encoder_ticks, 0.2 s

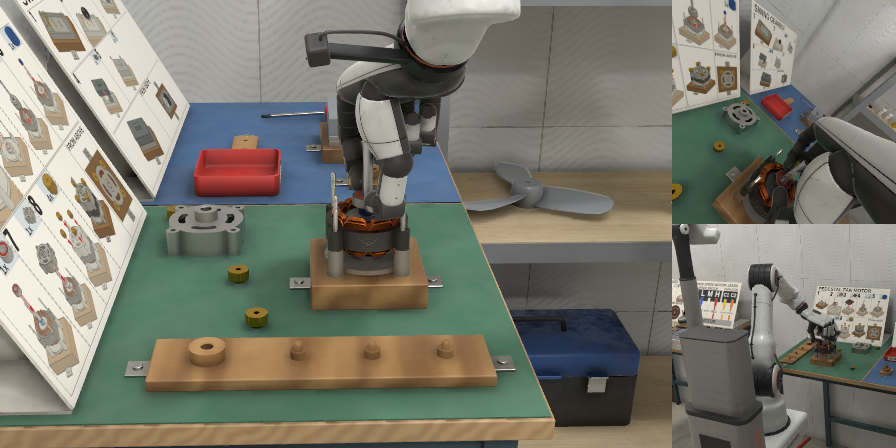R joints -15 16 102 -70 86 88, 607 -16 90, 2 -9 -100, 18 -98 9, 15, tips 25 40 155, 25 89 156, 9 64 89, -15 61 79, -31 59 72. Torso joints 397. Camera 729 882 450, -9 -92 -39, -100 10 0
1878,2224,3212,1257,3028,3048,15,25,40,155,25,89,156,9,64,89,-15,61,79,-31,59,72,397

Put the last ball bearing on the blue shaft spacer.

1878,2206,3186,1249,3069,3000,20,24,37,155,24,94,156,9,64,91,-15,60,81,-30,59,72,397
